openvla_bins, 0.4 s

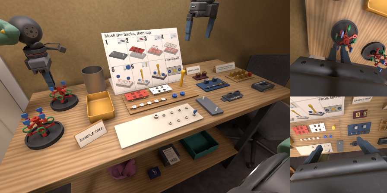R 229 -263 579, 0 81 58, 88 -28 39, 110. L -400 -54 571, 0 81 59, 41 54 -74, 14. Camera 391, 0 -81 -58

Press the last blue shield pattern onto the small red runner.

128 128 128 128 128 128 255 144 109 108 128 128 128 32
